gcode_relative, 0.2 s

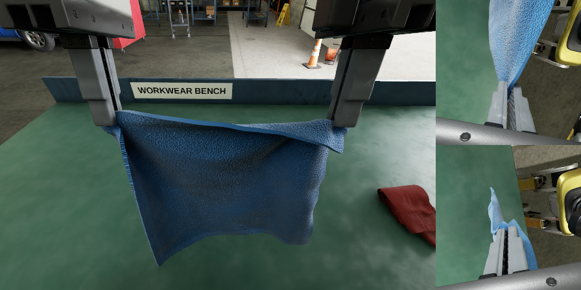R 300 -135 551, -27 0 -96, -96 1 27, 3. L 304 120 550, -26 0 -96, -96 1 26, 5. Base. Head 0 41. Camera 124 0 661, 75 0 -66, 0 -100 0

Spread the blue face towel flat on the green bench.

T1 G91 G1 X-14.9 Y0.4 Z-12.1 A0.0 B4.0 C0.0 S0.6
T2 G91 G1 X-15.3 Y-0.1 Z-12.0 A0.0 B3.9 C0.0 S0.0
